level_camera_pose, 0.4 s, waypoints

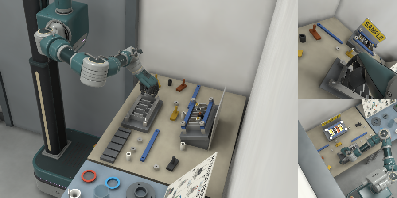R 56 1090 1400, 0 100 0, 94 0 -34, 24, tips 16 19 124, 16 73 125, 7 45 63, -10 43 56, -22 42 51. Base. Camera 1170, 3 63 78, 100 -5 0
R514773600500600500594500466024t500500500i500500500m500500500r500500500l500500500 B500500500

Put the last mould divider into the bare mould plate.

R514776600500600500594500466009t501518496i501484496m500500501r500499500l501500500
